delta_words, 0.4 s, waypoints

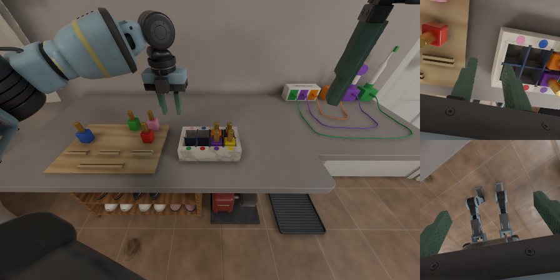R 195 76 142, 0 100 0, 93 0 -36, 110. L -120 262 432, 1 100 1, 100 -1 -7, 34. Base. Camera 405, 0 67 74, 100 0 0

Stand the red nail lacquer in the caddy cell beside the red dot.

R right 0 L left 106 down 16 away 6 cw 2 B500500500
